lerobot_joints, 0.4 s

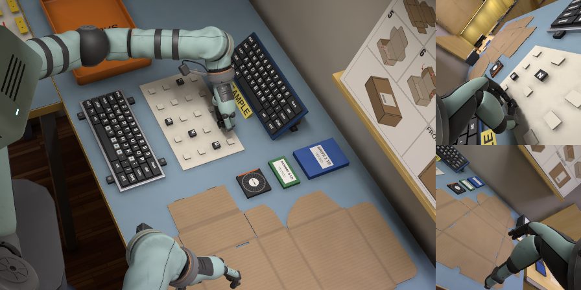R joints 71 96 -38 139 -132 92 -140, 445 -260 202, 0 0 -100, 100 0 0, 81, tips 13 -10 103, 18 89 104, 3 90 105. L joints 64 45 -33 61 120 -93 -37, 626 229 10, 1 0 -100, -18 98 0, 6, tips 14 -25 90, 15 -51 91, 6 -37 62. Torso joints 161. Base. Camera 238 -795 1393, 21 56 -80, 96 -26 7
{"right_j1.pos": 70.5, "right_j2.pos": 96.3, "right_j3.pos": -37.6, "right_j4.pos": 138.7, "right_j5.pos": -131.6, "right_j6.pos": 92.0, "right_j7.pos": -140.2, "right_grip.pos": 100, "right_thumb_x.pos": 12.6, "right_thumb_y.pos": -10.3, "right_thumb_z.pos": 103.3, "right_index_x.pos": 17.8, "right_index_y.pos": 89.0, "right_index_z.pos": 104.3, "right_middle_x.pos": 3.4, "right_middle_y.pos": 89.6, "right_middle_z.pos": 105.3, "left_j1.pos": 64.2, "left_j2.pos": 45.4, "left_j3.pos": -33.1, "left_j4.pos": 61.0, "left_j5.pos": 120.0, "left_j6.pos": -92.5, "left_j7.pos": -37.5, "left_grip.pos": 7, "left_thumb_x.pos": 14.2, "left_thumb_y.pos": -25.2, "left_thumb_z.pos": 90.1, "left_index_x.pos": 15.0, "left_index_y.pos": -51.1, "left_index_z.pos": 91.3, "left_middle_x.pos": 5.5, "left_middle_y.pos": -36.5, "left_middle_z.pos": 61.6, "t1.pos": 161.2, "forward.pos": 0.0, "left.pos": 0.0, "turn_left.pos": 0.0}

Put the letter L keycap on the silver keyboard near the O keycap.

{"right_j1.pos": 70.5, "right_j2.pos": 96.3, "right_j3.pos": -37.6, "right_j4.pos": 138.7, "right_j5.pos": -131.6, "right_j6.pos": 92.0, "right_j7.pos": -140.3, "right_grip.pos": 100, "right_thumb_x.pos": 12.6, "right_thumb_y.pos": -10.3, "right_thumb_z.pos": 103.3, "right_index_x.pos": 17.8, "right_index_y.pos": 89.0, "right_index_z.pos": 104.3, "right_middle_x.pos": 3.4, "right_middle_y.pos": 89.6, "right_middle_z.pos": 105.3, "left_j1.pos": 64.3, "left_j2.pos": 45.3, "left_j3.pos": -33.1, "left_j4.pos": 60.8, "left_j5.pos": 120.0, "left_j6.pos": -92.6, "left_j7.pos": -37.6, "left_grip.pos": 4, "left_thumb_x.pos": 14.2, "left_thumb_y.pos": -27.3, "left_thumb_z.pos": 89.3, "left_index_x.pos": 14.9, "left_index_y.pos": -50.0, "left_index_z.pos": 90.6, "left_middle_x.pos": 5.6, "left_middle_y.pos": -36.6, "left_middle_z.pos": 58.2, "t1.pos": 161.2, "forward.pos": 0.0, "left.pos": -0.1, "turn_left.pos": 0.0}
